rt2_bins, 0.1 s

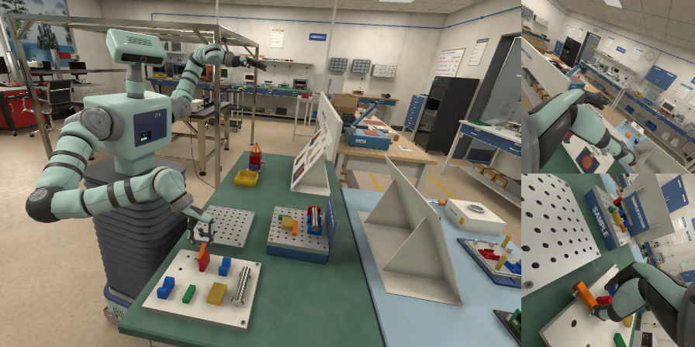R 529 -313 63, 10 -23 -97, 93 37 1, 20, tips 13 16 105, 12 62 106, 6 37 62. L 446 271 534, 88 -37 -28, -39 -92 0, 81, tips 13 10 103, 18 -89 104, 3 -89 105. Base. Camera 858 -808 548, -29 87 -41, 94 34 7

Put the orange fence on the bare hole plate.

0 128 128 127 128 128 128 195 128 130 128 128 125 128 128 128 128 128 128 128 128 128 128 0 128 128 128 128 128 128 128 128 128 128 128 128
